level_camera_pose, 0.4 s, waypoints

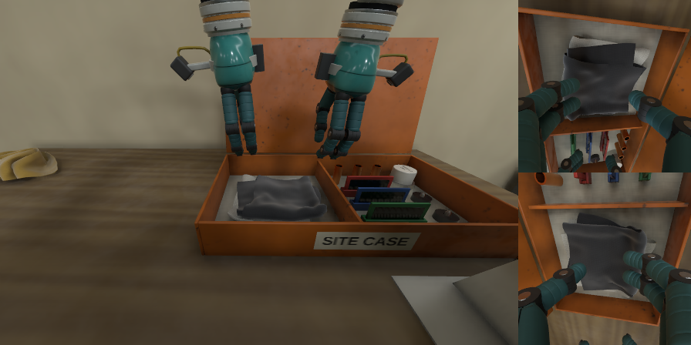R 118 101 308, -8 98 19, 1 19 -98, 39, tips 0 -29 145, 12 28 147, -12 27 146. L -25 92 310, 9 97 20, -5 -20 98, 52, tips 0 35 146, 12 -34 146, -12 -34 147. Base. Head 0 28. Camera 270, 0 47 88, 100 0 0
R530525327492598519501519402039t500500500i500500500m500500500 L494523328509597520495480598052t500500500i500500500m500500500 B500500500 E500500

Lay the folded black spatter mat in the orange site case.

R530525327492598519501520402039 L495533336500599516535485592053i500501500m500501500
